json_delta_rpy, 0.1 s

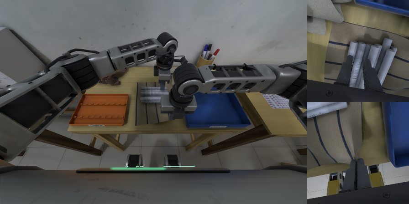R 295 -79 55, 0 2 -100, 0 -100 -2, 2. L 476 -47 48, 0 0 -100, -100 2 0, 21. Base. Head 0 56. Camera 111 0 441, 56 0 -83, 0 -100 0

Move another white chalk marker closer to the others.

{"right": {"grip": 0.03}, "left": {"position": {"x": 5.0, "y": -8.3, "z": -4.5}}}
